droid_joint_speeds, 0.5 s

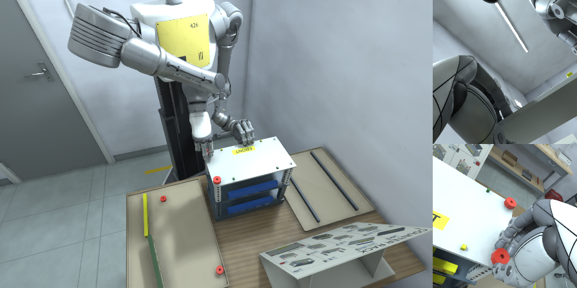R joints 105 40 -110 124 -120 78 -43, 489 -114 275, 0 0 -100, 92 -40 0, 17, tips 16 34 133, 26 68 135, 7 67 134, -11 44 64. L joints -12 1 -35 113 29 24 -41, 536 32 271, 97 -24 -10, -9 3 -100, 25, tips 11 -2 133, 22 -42 120, 5 -44 116, -12 -41 113. Torso joints 931. Base. Camera 1001 -354 871, -62 34 -71, 50 87 -2

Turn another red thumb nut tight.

[-0.19, -0.24, 0.16, -0.66, 0.95, 0.53, 1.06, 0.97, 0.000, -0.004, 0.000, 0.001, 0.003, 0.000, 0.000, 0.000, 0.000, 0.000, 0.005, -0.005, 0.00, 0.00, 0.00, -0.01, 0.00, 0.01, 0.00, 0.77, 0.000, 0.000, 0.000, 0.000, 0.000, 0.000, 0.000, 0.000, 0.000, 0.002, 0.002, 0.011, 0.004, 0.000, 0.000, 0.000]
